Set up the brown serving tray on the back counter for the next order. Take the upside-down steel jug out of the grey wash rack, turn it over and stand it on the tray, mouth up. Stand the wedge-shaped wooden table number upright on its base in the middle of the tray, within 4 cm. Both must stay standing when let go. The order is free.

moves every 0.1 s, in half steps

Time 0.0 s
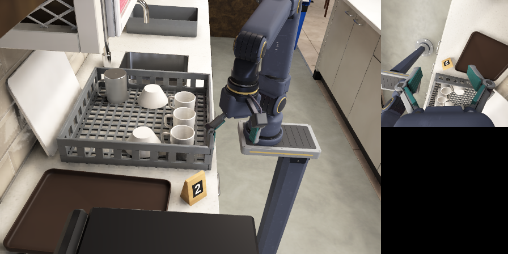C537 R530624402497600494405495469096e564565473

hold
R498502505499498498500
R494504511497498497500
R486510523491496495500
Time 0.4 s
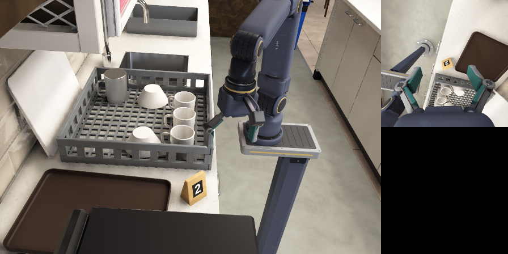C537 R529625404499600492405496468096e564565474

R480516535487490490500
R472522547483488485500
R467530555480486483500
R465536560477484481500
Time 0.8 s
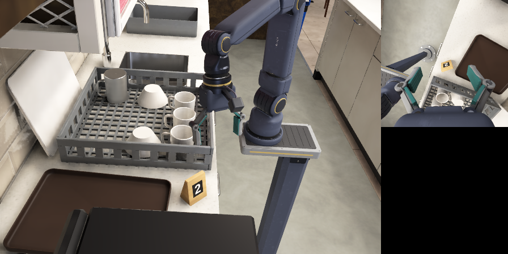C537 R523631415512597478409502459096e567564480

R466540560477484481500
R469548554476486484500
R470554552474486485500
R474560546474486485500
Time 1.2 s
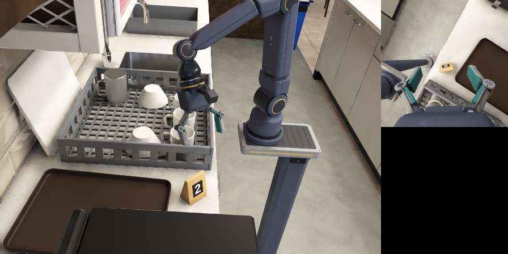C537 R515642427528588462414505448096e563565480

R478566540476486484500
R483570531474486485500
R489572524473486487500
R494568516476488489500
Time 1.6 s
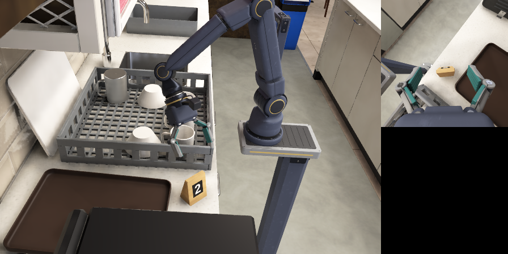C537 R512658433542575449421503439096e547568477

R497560508481490491500
R500546504484492494500
R501530502490494496500
R500516500
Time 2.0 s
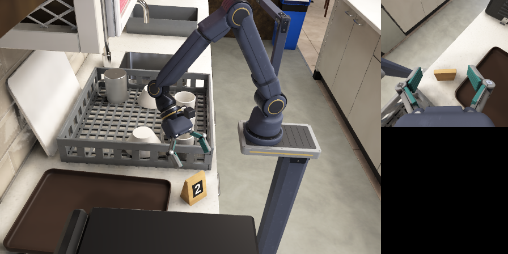C537 R512667434549566444424500435096e534574475

R500504500500500500500
R500500500
hold
hold
R500506500
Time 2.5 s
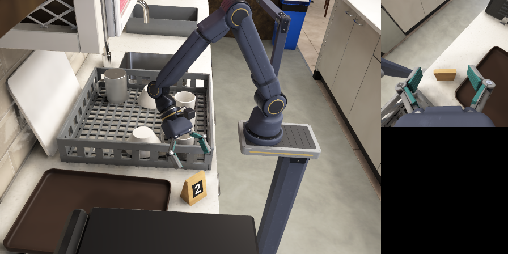C537 R512667434549567444424500435096e533574475

R502514499
R503530497
R504548494
R508560492
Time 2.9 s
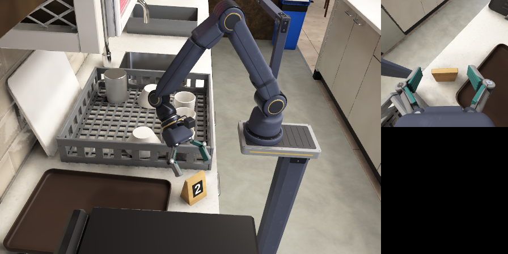C537 R513676433549567444424500435096e529577474

R509568490
R507566491
R508556492
R507540495
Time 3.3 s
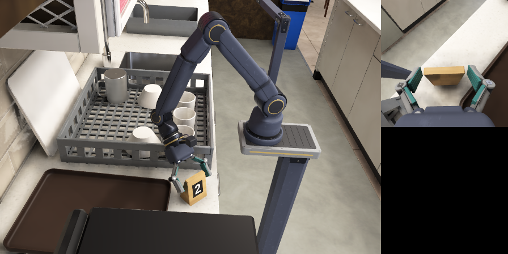C537 R514688431549566444424500434096e520584472

R503524497
R499512498
hold
hold
R500500500500500500460
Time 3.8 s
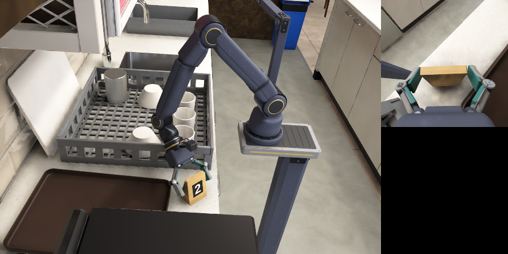C537 R515692431549567444424500435096e518586471

R500500500500500500460
R500500500500500500460
hold
hold
R500500500500500500460
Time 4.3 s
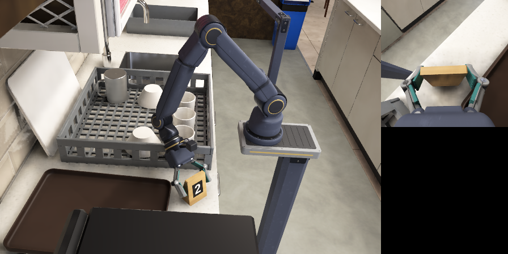C537 R515692431549567444424500435082e518586471

R500500500500500500460
R500500500500500500460
R500500500500500500460
R500500500500500500490
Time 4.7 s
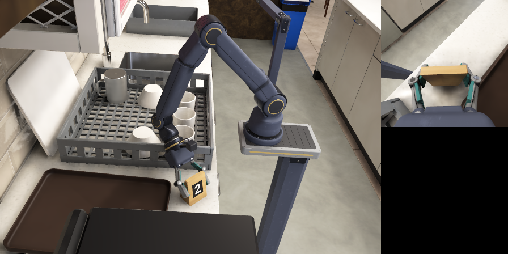C537 R515692431549567444424500435070e518586471

R500500500500500500490
R500500500500500500490
hold
hold
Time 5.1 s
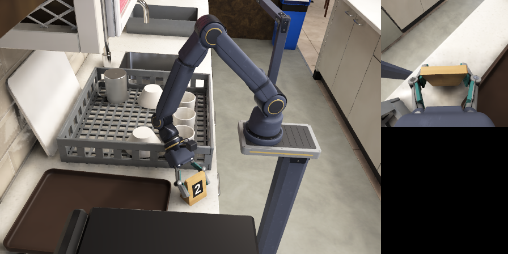C537 R515692431549567444424500435069e518586471

hold
hold
R500490500
R497478499502504499500
R492460497503510501500
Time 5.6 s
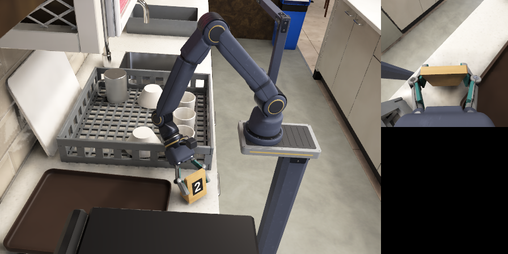C537 R514688431547567443423501437069e519585471

R484446494505518502500
R470438491507526501500
R453438487507532501500
R438448482505534502500
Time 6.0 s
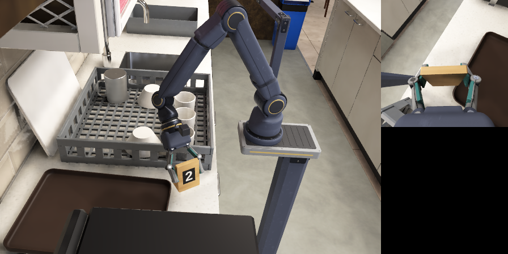C537 R506675428533571438411502454069e531576473

R428460478505536502500
R420470475503538503500
R417480474502538506500
R415490473502538504500
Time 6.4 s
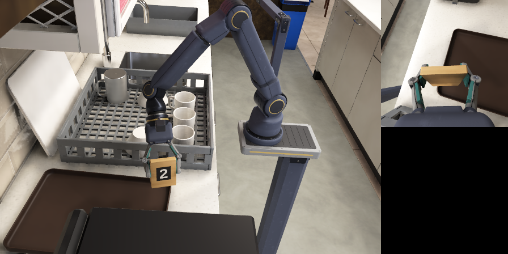C537 R488669422513574434402501481069e533575473

R413498474500538504500
R411504474500538504500e480516478
R412508476497538503500
R414514475495538504500
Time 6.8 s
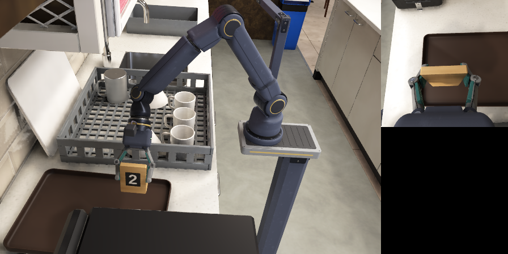C537 R471670417495573432400500507069e528579469

R416518475495538504500
R416524475494538502500
R421530477493536503500
R433534480493532503500
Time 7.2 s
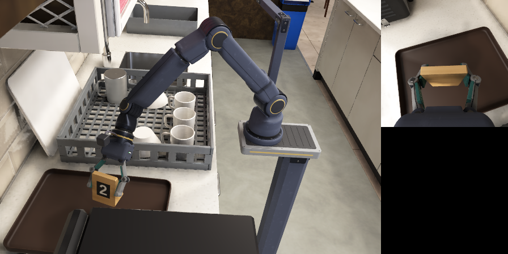C537 R452675411475570433406499534069e520586465

R446534486494528502500
R464526491494520502500
R479520496496512502500
hold
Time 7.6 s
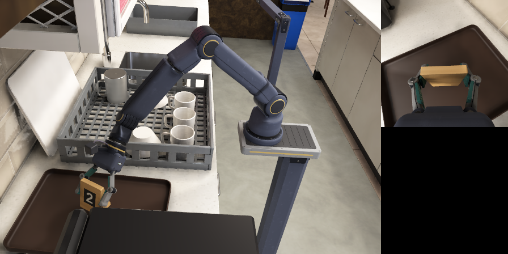C537 R443681409464567435413500549069e515591463

R498504501500502500500
R500500500
hold
R500500500
R500508500
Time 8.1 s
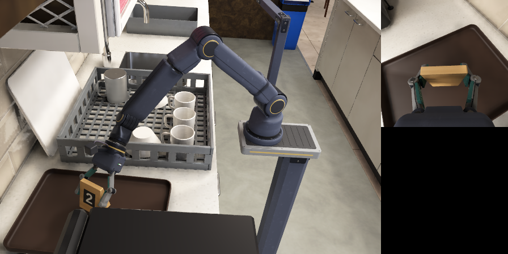C537 R443681409463567435413500549069e515591463

R500516500
R500524500
R501532502
R501532502
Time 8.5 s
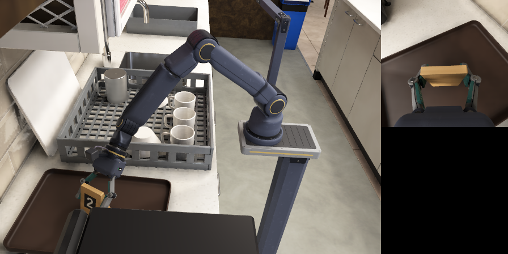C537 R443686409463567435413500549069e512594463

R502530499
R500518500
R500510500500500500527
hold
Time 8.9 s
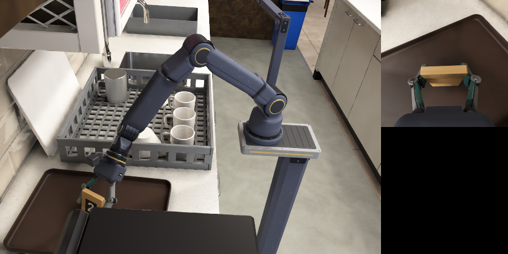C537 R443691409463567435413500549069e510597463

hold
hold
hold
hold
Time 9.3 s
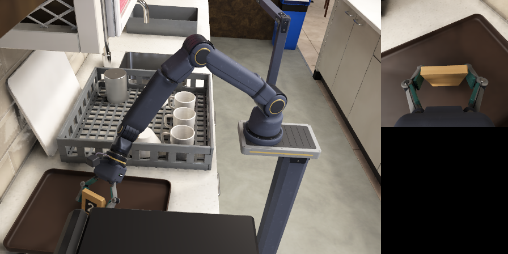C537 R443691409463567435413500549088e510597463

hold
hold
hold
hold
R505494507
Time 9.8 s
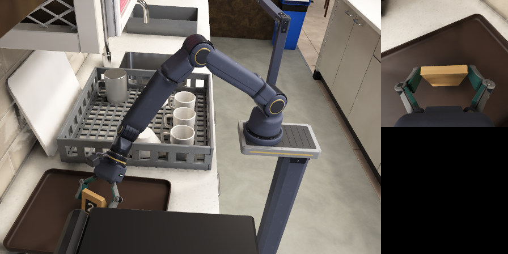C537 R444691409463567435413500549096e510597463

R508486514
R512472523501502502500
R517458534501506502500
R519442544503512501500
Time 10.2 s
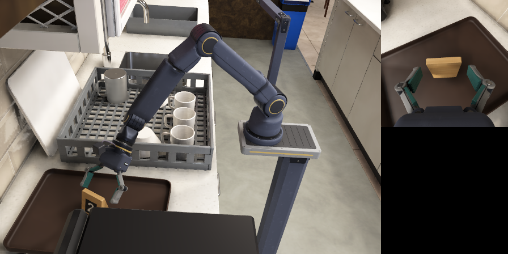C537 R447683415460567437415499552096e515590466

R517430551503520501500
R514426559503528501500e570440516
R509428568503534503500
R508434577502536504500
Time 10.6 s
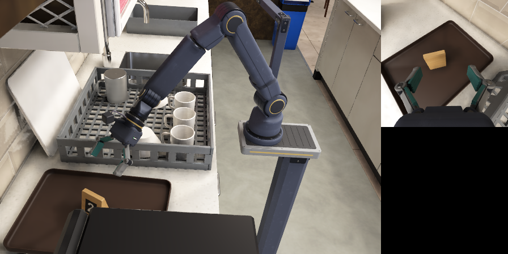C537 R450667429446567449429496570096e530577470

R509442588502536504500
R505450595502538504500
R505458600501538502500
R506466602498538501500
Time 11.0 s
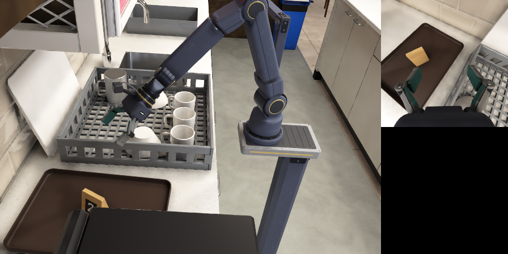C537 R451656450432565466451495587096e543570477

R507470604498538501500
R506474606498538501500
R504478607498538501500
R504482607496538502500
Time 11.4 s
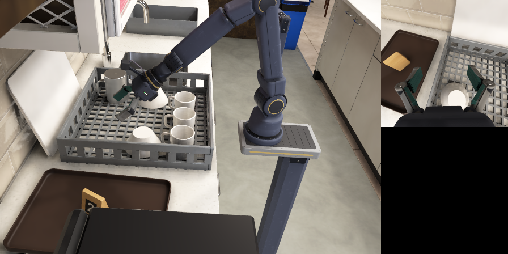C537 R452651474425564486479497598096e552567481

R506486608496538500500
R504490607497536499500
R502492608497536499500
R503494610495538498500
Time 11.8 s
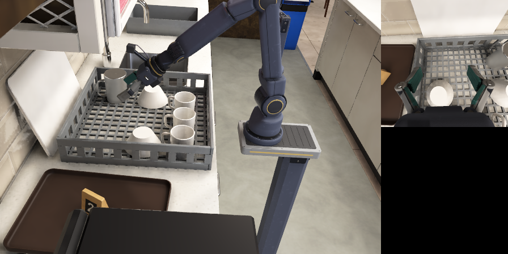C537 R453649498424564505507500600096e554566484

R504498609495538498500
R503504610497538497500
R500506608498538496500
R499512607500538496500
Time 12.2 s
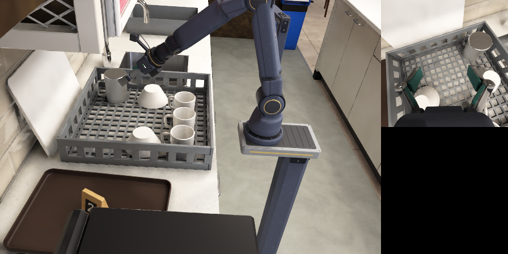C537 R453650523430567525535502593096e550567487

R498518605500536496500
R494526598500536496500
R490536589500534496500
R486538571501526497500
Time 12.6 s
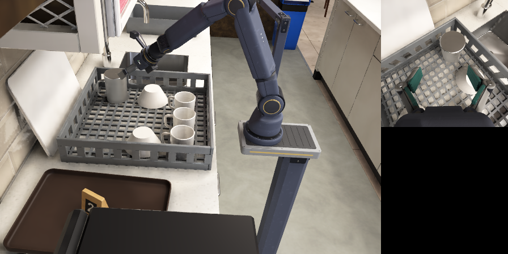C537 R452657544441569542558501581096e538572489

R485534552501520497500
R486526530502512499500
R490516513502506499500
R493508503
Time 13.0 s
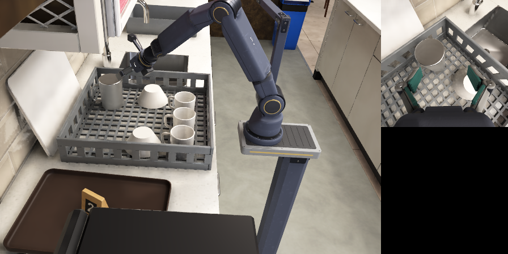C537 R449662549445569547565500576096e528577489

hold
hold
hold
R499498492501502502500
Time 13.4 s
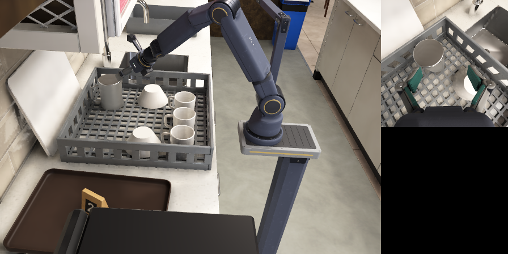C537 R449663549445569547565500576096e528577489

R497498482503506501500
R494498466503510503500
R491496452504514505500
R485498448506516504500
